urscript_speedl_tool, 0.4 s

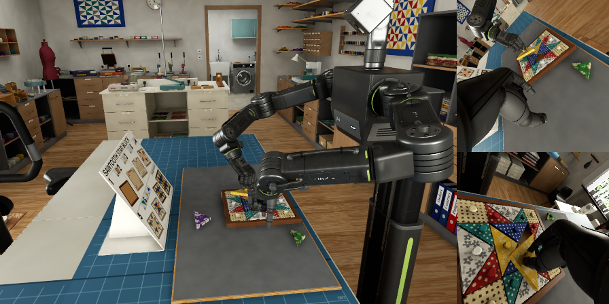R 58 518 1066, 0 100 0, 71 0 -70, 3, tips 13 28 105, 13 50 106, 6 37 55, -8 33 50, -18 33 45. L 94 457 756, 0 100 0, 17 0 -99, 24, tips 12 -14 105, 13 -64 105, 5 -37 62, -8 -34 56, -18 -33 50. Base. Camera 597, -1 33 94, 100 2 0

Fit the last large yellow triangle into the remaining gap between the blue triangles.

speedl(in_tool([-0.025, 0.114, 0.037, 0.01, 0.00, -0.64]), a=5) # right
rq_move(254) # right
set_thumb([0.000, 0.000, 0.000]) # right
set_index([0.000, 0.000, 0.000]) # right
set_middle([0.000, 0.000, 0.000]) # right
set_ring([0.000, 0.000, 0.000]) # right
set_little([0.000, 0.000, 0.000]) # right
speedl(in_tool([0.000, 0.001, 0.000, 0.00, 0.00, 0.00]), a=5) # left
rq_move(178) # left
set_thumb([0.000, 0.000, 0.000]) # left
set_index([0.000, 0.000, 0.000]) # left
set_middle([0.000, 0.000, 0.000]) # left
set_ring([0.000, 0.000, 0.000]) # left
set_little([0.000, 0.000, 0.000]) # left
set_base([0.000, 0.000, 0.000])
